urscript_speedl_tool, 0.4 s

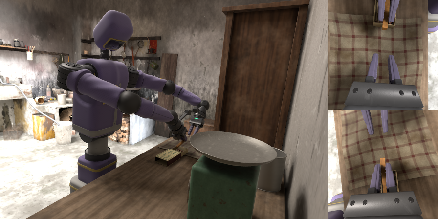R 115 325 929, 42 70 57, 81 0 -59, 10. L 168 323 1007, -36 79 -50, -81 0 59, 20. Camera 396, 1 20 98, 100 -6 0

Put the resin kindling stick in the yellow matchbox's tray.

speedl(in_tool([-0.059, 0.002, 0.016, 0.00, -0.01, -0.01]), a=5) # right
rq_move(225) # right
speedl(in_tool([0.000, 0.000, 0.000, 0.00, 0.00, 0.00]), a=5) # left
rq_move(180) # left
